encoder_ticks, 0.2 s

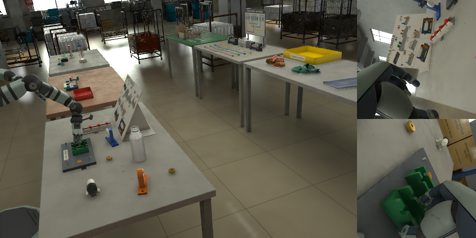R joints 112 10 5 72 63 -43 57, 472 -402 37, -21 8 -97, -36 -93 0, 21, tips 11 16 104, 12 62 105, 5 37 53, -9 36 47. L joints 126 60 50 121 19 7 -100, 524 156 173, 47 -5 -88, -43 86 -28, 30, tips 13 -10 105, 13 -68 105, 5 -36 62, -8 -34 55. Torso joints 666. Base. Camera -47 -1965 794, 57 72 -40, 75 -65 -10
3318,2162,2109,2869,2765,1561,2697,21,11,16,104,12,62,105,5,37,53,-9,36,47,3483,2725,2614,3424,2265,2123,913,30,13,-10,105,13,-68,105,5,-36,62,-8,-34,55,666,0,0,2048

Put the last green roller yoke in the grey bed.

3329,2162,2107,2875,2768,1558,2694,28,12,10,104,12,68,105,5,37,55,-9,36,49,3483,2726,2614,3425,2265,2123,913,30,13,-10,105,13,-68,105,5,-37,61,-8,-34,55,666,0,0,2048
